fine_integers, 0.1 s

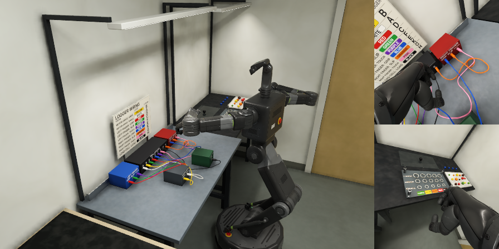R 264 -532 1019, 8 15 -99, 87 -49 0, 17, tips 17 24 106, 17 69 108, 6 43 74, -10 40 66, -22 39 60. L 468 227 983, -6 -5 -100, -100 -7 7, 17, tips 17 -25 106, 17 -69 107, 6 -43 74, -10 -40 66, -21 -39 60. Base. Camera -695 1676 1947, 56 -71 -43, -79 -61 -1
26351,-53227,101876,-26328,-15317,-2267,1691,1679,2445,10603,1688,6941,10798,640,4331,7417,-971,4010,6622,-2169,3897,5958,46821,22726,98280,22367,-20880,-179,1682,1686,-2458,10623,1733,-6933,10740,622,-4348,7414,-976,-4007,6628,-2116,-3873,5987,0,0,0

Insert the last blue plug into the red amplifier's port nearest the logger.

26331,-53216,101885,-26332,-15313,-2251,1707,1674,2440,10602,1663,6933,10799,641,4361,7339,-973,4012,6595,-2155,3890,5955,44890,23482,99416,19701,-24015,-151,1632,1680,-2432,10624,1734,-6938,10736,619,-4374,7359,-983,-4014,6599,-2088,-3917,5952,-1,4,1
